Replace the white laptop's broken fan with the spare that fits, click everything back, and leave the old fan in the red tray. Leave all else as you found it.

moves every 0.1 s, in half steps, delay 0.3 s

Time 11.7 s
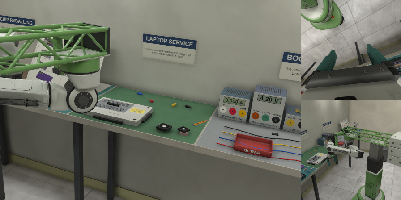C521 R358629590500600500423500564094e352595511

hold
B502499500
B509496500
B517492500
B525488500
B532485500
B537483500
B541481500
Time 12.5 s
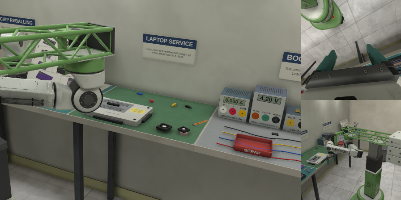C521 R365629593500600500423500564094e359595514

B543480501
B544479501
B543480500
B540481500
B536483500
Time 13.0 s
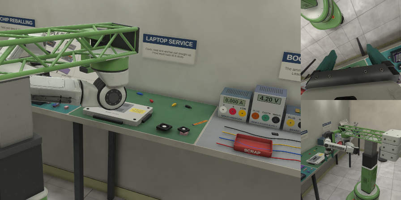C521 R388629604500600500423500564094e382595525

B530486500
B522490500
B514493500
B506497500
hold
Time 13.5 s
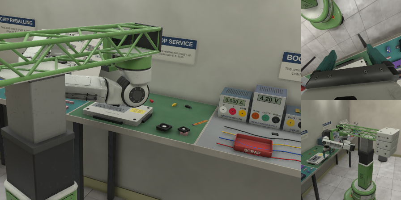C521 R407629613500600500423500564094e401595534

hold
hold
hold
R500494500
R500482500e500484500
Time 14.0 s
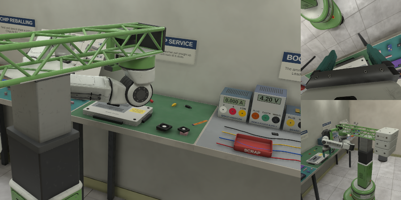C521 R408629613500600500423500564094e402595534

R500470500e500468500
R500460500e500458500
R500452500e500456500
R500450500e501456502
R500458500e500462500
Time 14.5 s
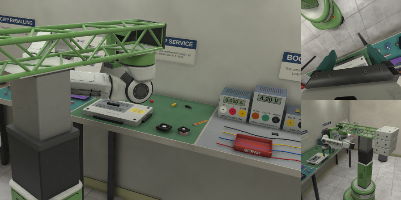C521 R408623613500600500423500564094e402589534

R500462500e500464500
R500464500e500464500
R500466500e500464500
R500466500e500464500
R500464500e500466500
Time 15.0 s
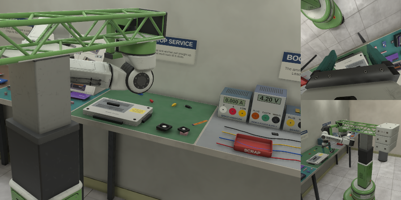C521 R408611613500600500423500564094e402578535

R502468499e500470500
R502468499e500470500
R500468500e500468500
R500468500e500468500
R500470500e500470500
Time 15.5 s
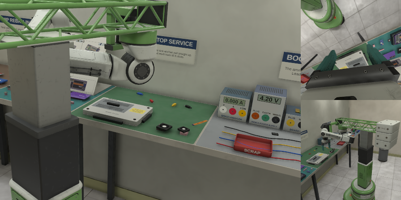C521 R408601613500600500423500564094e402569535

R500470500e500470500
R500468500e500468500
R500468500e500468500
R500470500e500470500
R499478498e499474498
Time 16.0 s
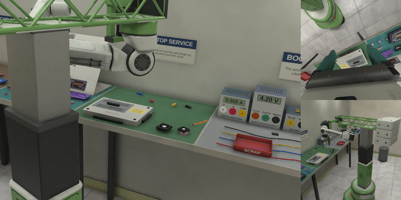C521 R408594613500600500423500564094e402560535

Re499484498
R500498500
hold
hold
hold
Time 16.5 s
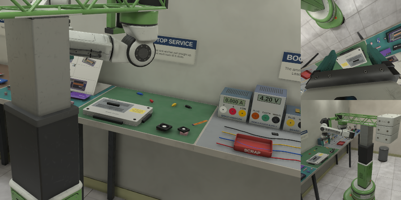C521 R408590613500600500423500564094e402555534

R513512512500488500460e500486506
R524528528500476500460e500472517
R532538538500470500460e495482527
R535542541500466500500e490500537
R537544544500464500500
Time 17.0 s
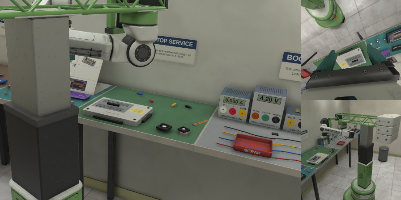C521 R411592616500600500418500557094e402552536

R537544544500462500460
R537544544502462499460
R538544544502464499460
R538544544500464500466e493508553
R537544544500462500500
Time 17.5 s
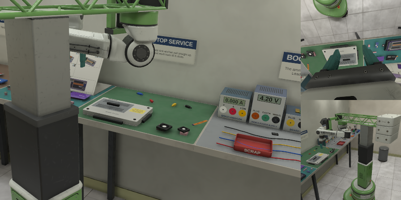C521 R420605628500600500403500526060e399554549

R537544544500462500500
R537544544500464500500
R537544544500464500500
R537544544502462499500e501538559
R538544542502462499500
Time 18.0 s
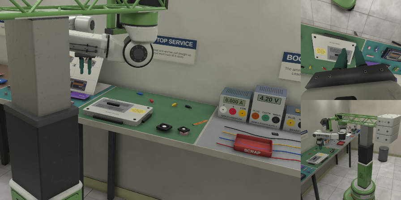C521 R430617640500600499400500492026e398558565

R538546542500462500500
R537548544500462500500
R537544546501464502500
R538544544501464502500
R537544544502464499500e517524555
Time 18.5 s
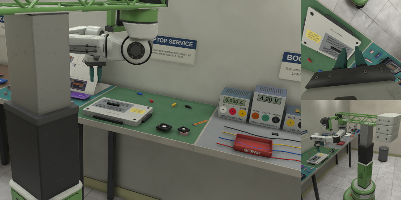C521 R440630652500600500410500457026e399568581

R536544543502462499500
R536544543500462500500
R535546541500464500500
R535550541500464500500
R533550539500462500500
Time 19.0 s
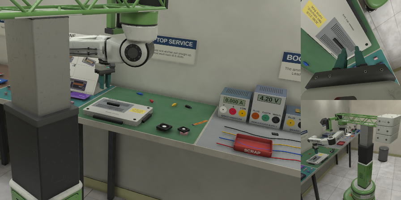C521 R451642664500600500430500429026e405576597

R530552536502464499500
R521546524502472499500e519526525
R513534514501480502500
R506518506501488502500
hold
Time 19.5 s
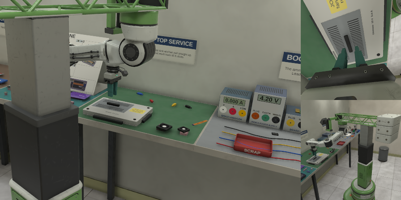C521 R459656674500600499456500410026e411585607

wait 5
R500498500
hold
hold
hold
R497510499
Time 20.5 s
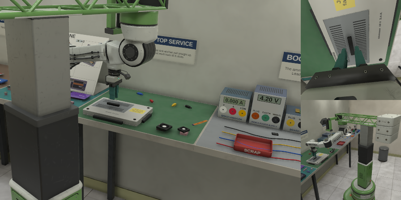C521 R459658675500600500461500408026e412586608

R497524499
R499534498
R501538497501500497500
R499530498
R499520498500500500500
R500510500
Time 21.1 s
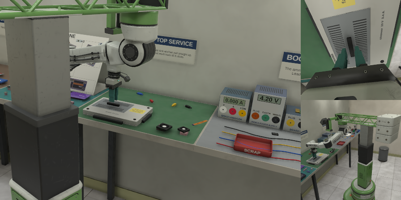C521 R459664675500600500461500408026e413591608

hold
hold
R500498500500500500474
hold
hold
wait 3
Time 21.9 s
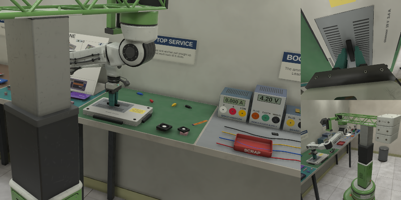C521 R459668675500600500461500408026e414592607

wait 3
R499494498
R499490498
R499488498
hold
hold
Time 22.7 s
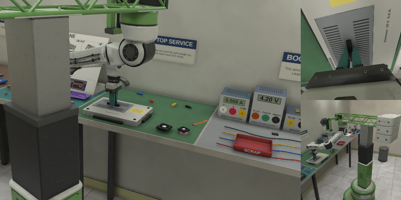C521 R459668675500600500461500408013e414592607

hold
hold
R505488509
R510476524e508482523
R522478552e525480548
R534488579
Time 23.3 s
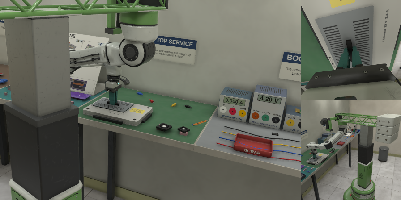C521 R459666675500600500461500408013e414591608

R544494595
R544498601
R545502605e583498579
R546510601e589498575
R537532582e586510559
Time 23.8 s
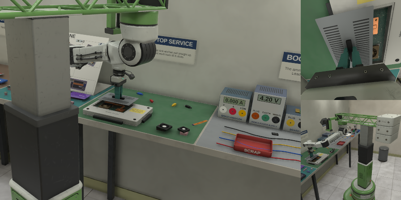C521 R467662693501600499461499408013e427589626

R525552559
R512548530
R503534509
R498522501502500499500
R500512500
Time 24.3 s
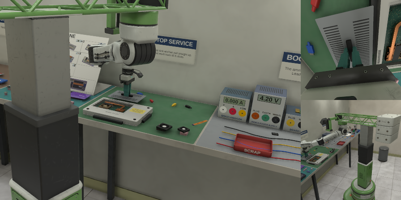C521 R477670715501600499461499408013e448592640

R497504499
hold
hold
R500500500500500500510
R500500500500500500507
hold
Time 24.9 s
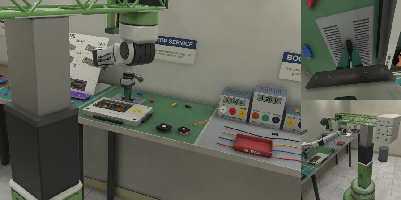C521 R477674715500600500461500408013e449594640

hold
hold
R500496500
R499484498
R499468496
R494452483
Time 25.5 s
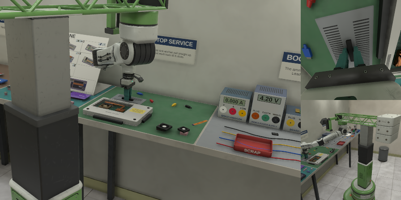C521 R477674715500600500461500408020e449594640

R488446466e448470478
R477460440
R470480419
R464492409
R466498408e428500432
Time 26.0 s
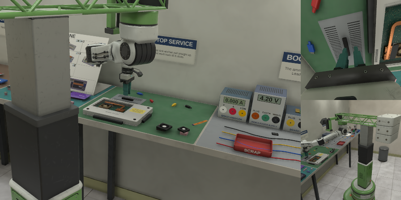C521 R474663708500600501461501408020e437589635

R468502414e440498438
R472504425e453502444
R479508446e468504458
R488512466
R494508483
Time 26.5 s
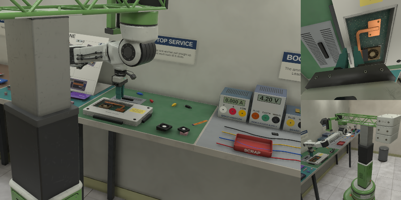C521 R465662685500600501461501408020e419589617

R498502494
hold
hold
R503510503
R506520506
R506530506499500503500
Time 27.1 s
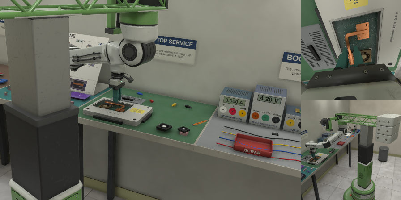C521 R463664680500600500461500408020e417590614

R504532505
R503524503
R501514502
R498508501
R500506500
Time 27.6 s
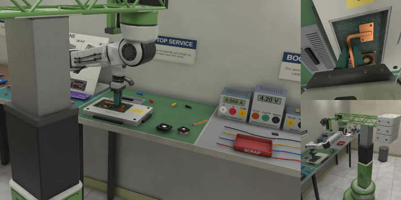C521 R465671681499600499461499408020e420594615

R500504500
hold
hold
R499502498500500500480
hold
hold
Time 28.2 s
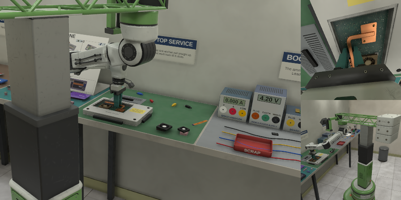C521 R465672682500600500461500408020e420595615

hold
hold
hold
hold
hold
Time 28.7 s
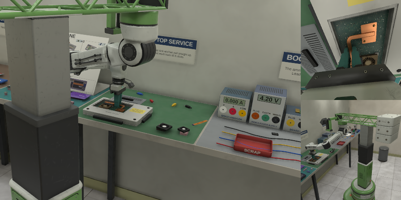C521 R465672682500600500461500408009e420595615

R500502500498500501500
R500502500494500502500
R500502500492500503500
hold
hold
R500496500504500499500
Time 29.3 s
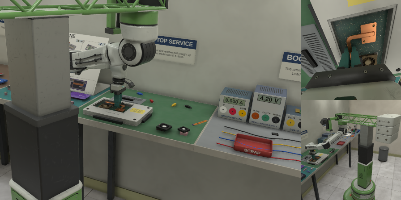C521 R465672682499600497461497408009e421594617

R501488497506500498500
R501472496504500499500
R501460489502500499500e484474491
R498462458e472474474
R499472424e462484452
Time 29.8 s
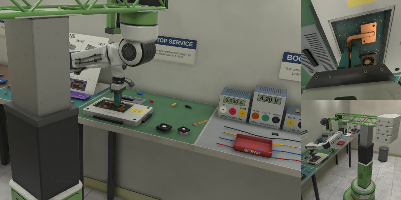C521 R465669681500600500461499408009e419593615

R498486403e459494436
R499496399
R499508405498500501500
R500514420
R500518451
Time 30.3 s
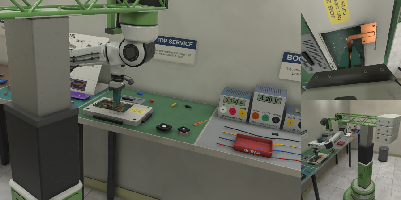C521 R464663662499600500461500408009e410590602

R500518483
R501516497
R501512497
R499506498
hold
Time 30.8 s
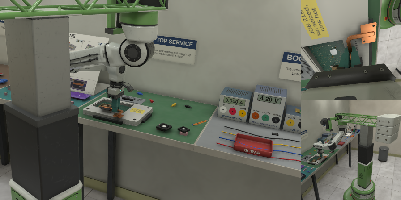C521 R464668651499600499461499408009e407593594

hold
R500500500500500500540
R500500500500500500540
R500498500500500500540
R500498500501500502540
R500500500501500502540
R500498500500500500539
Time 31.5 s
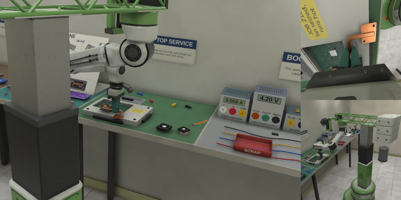C521 R464668650500600500461500408017e407593593

R500484500e497486503
R496472506
R482474527
R465482552
R453492571
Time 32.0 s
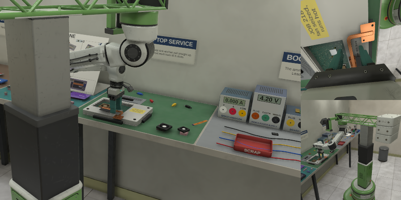C521 R464665651499600500461500408049e407591594

R449498579e511490532
R452504574e514492533
R459506565e514498529
R471514544e511504519
R483520525
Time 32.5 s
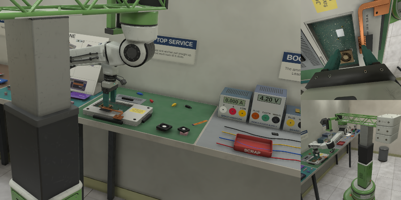C521 R452663669499600499461499408065e409588601

R493514511
hold
hold
hold
R499512498
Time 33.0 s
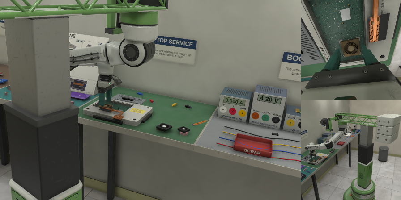C521 R448666676499600500461500408065e411589604

R500524500499500498500
R502524499
R502516499
R500512500
R500510500
hold
